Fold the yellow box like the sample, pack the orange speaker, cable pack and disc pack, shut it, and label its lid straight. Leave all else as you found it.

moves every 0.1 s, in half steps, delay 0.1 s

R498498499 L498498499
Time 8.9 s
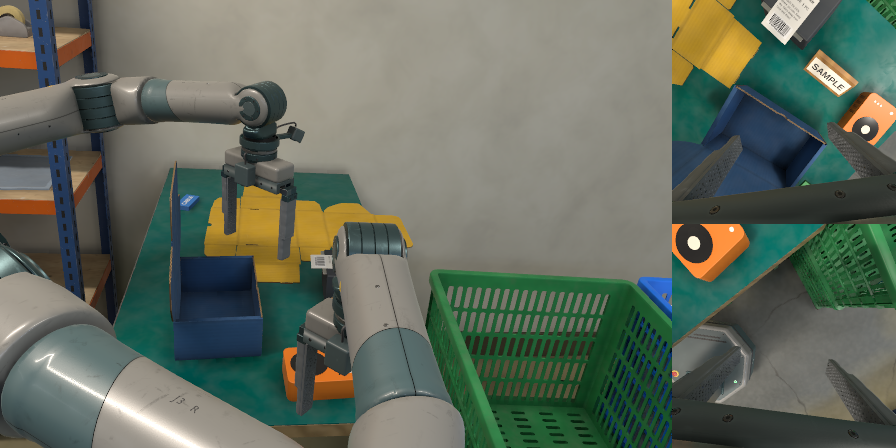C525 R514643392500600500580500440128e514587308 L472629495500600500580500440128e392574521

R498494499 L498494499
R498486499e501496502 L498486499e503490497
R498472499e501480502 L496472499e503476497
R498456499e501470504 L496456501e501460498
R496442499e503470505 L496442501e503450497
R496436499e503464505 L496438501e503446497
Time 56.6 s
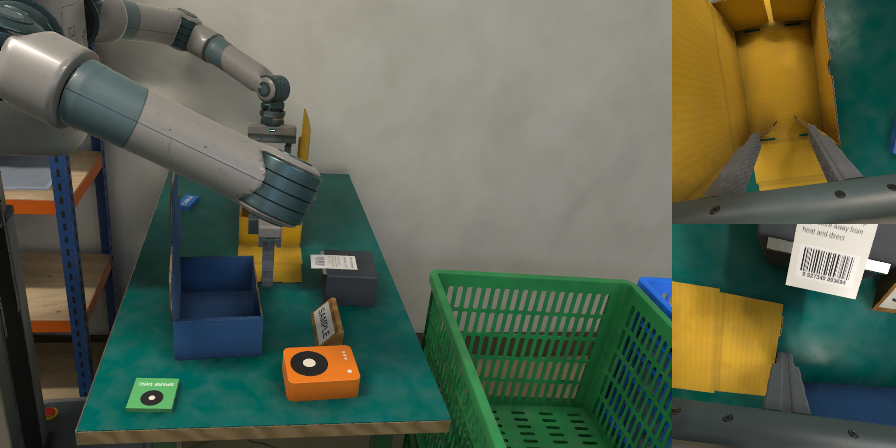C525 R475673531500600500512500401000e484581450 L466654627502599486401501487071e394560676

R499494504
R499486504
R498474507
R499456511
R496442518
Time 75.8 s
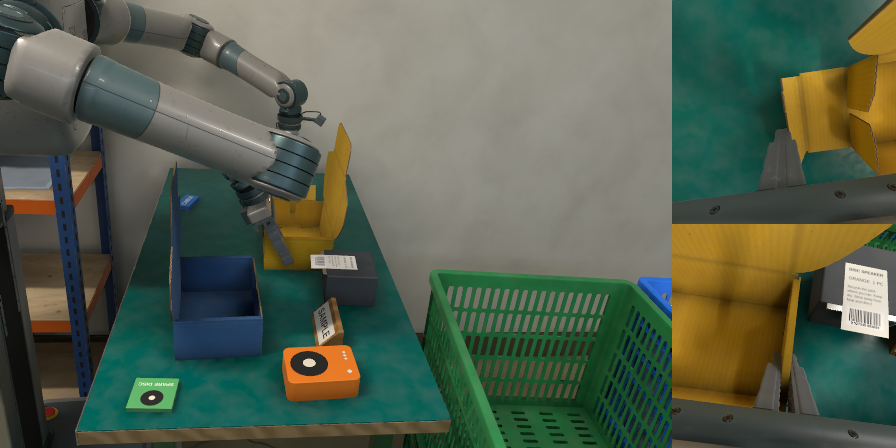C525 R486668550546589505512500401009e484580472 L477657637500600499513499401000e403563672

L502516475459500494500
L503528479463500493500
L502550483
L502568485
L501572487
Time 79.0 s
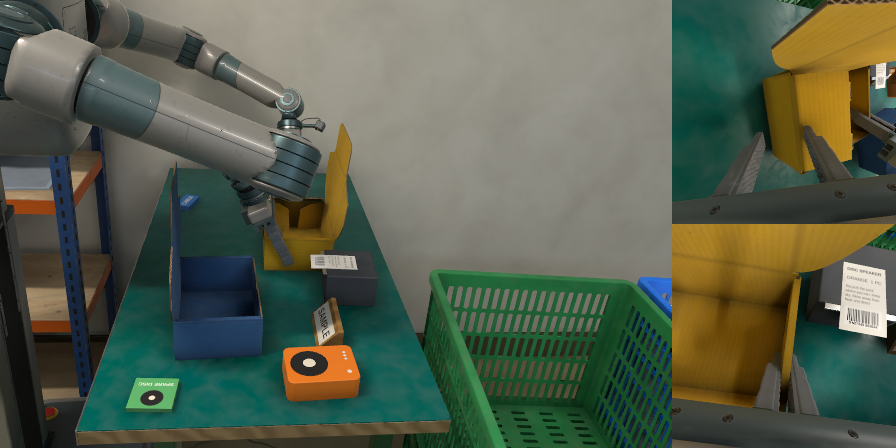C525 R486668550545589505511499401009e484580471 L481654609508582443511443419059e399571671

L499506465518500489500
L493506483525498485500
L493506489529498484500
L494504493529498486500
L497506495528498488500
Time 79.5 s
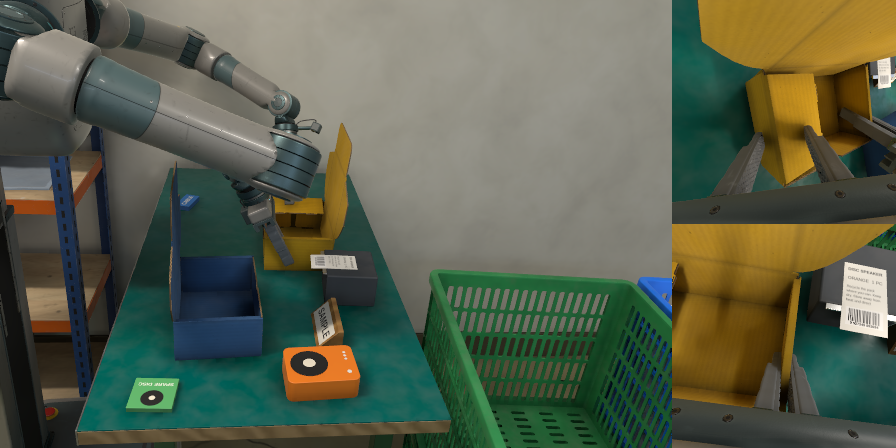C525 R486668550545589505512499401009e484580472 L481655601514587452508451413060e400571671

L497506495527498493500
L497508497527496493500e523494492
L497512497533494491500
L496516499538492488497
L496518501538492486500
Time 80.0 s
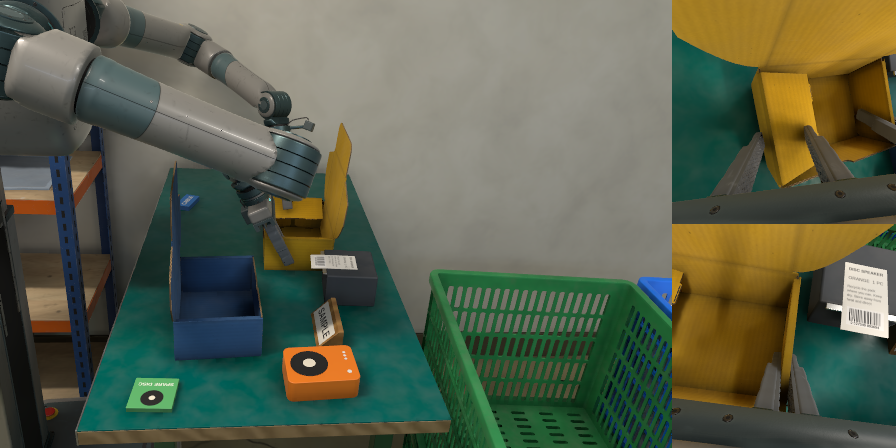C525 R486668550545589505512500401009e484580472 L481657601521593470507468405060e402569671

L499516504534492487496
L499516504530494488500
L500516506526494489495
L496522509527492485500
L493528514526492481490
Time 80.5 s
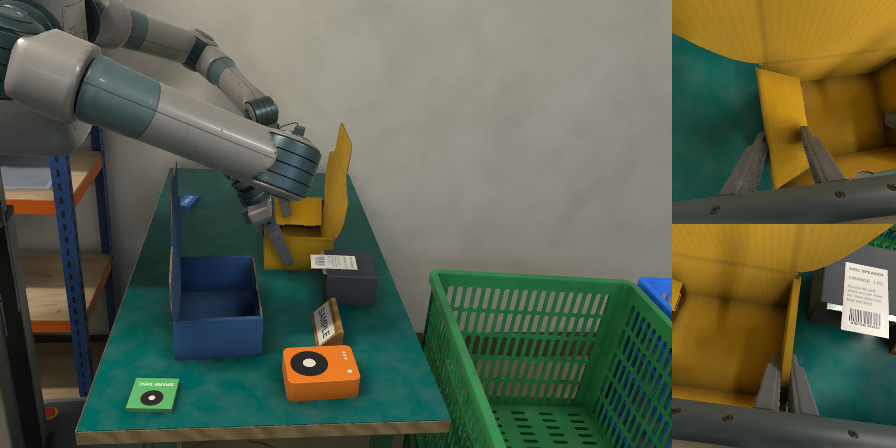C525 R486668550545589505512500401009e484580472 L480660602530595493510490401049e406572668

L492532517520494476500
L490530517512498476486
L493520519506498482500
L494514516502500491473
L495510514
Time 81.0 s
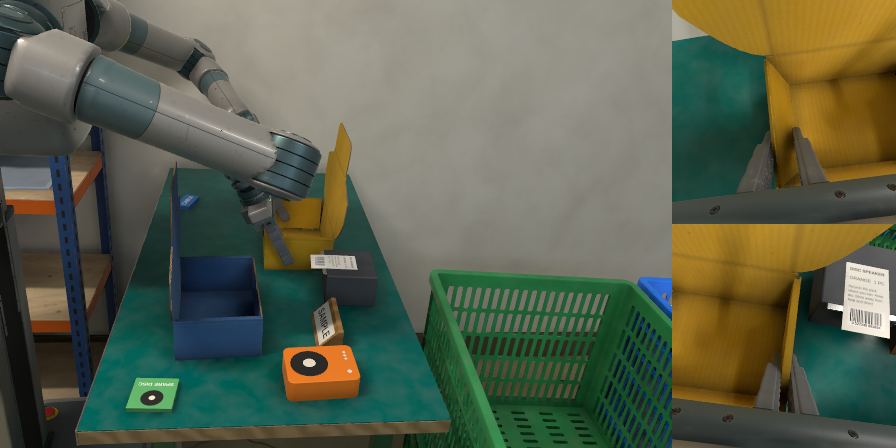C525 R486668550545589505512500401009e484580472 L479665604544589506513500401026e403579667

hold
hold
hold
hold
hold
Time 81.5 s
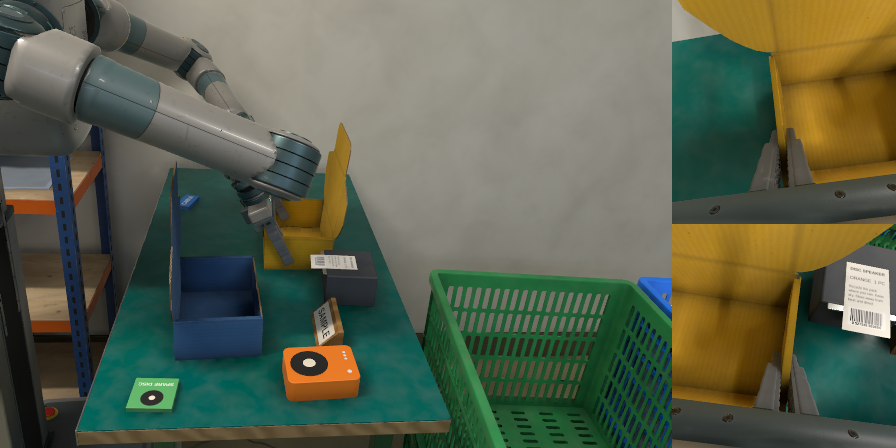C525 R486668550545589505512500401009e484580472 L479666606545589505512500401009e402579668

hold
hold
hold
hold
hold
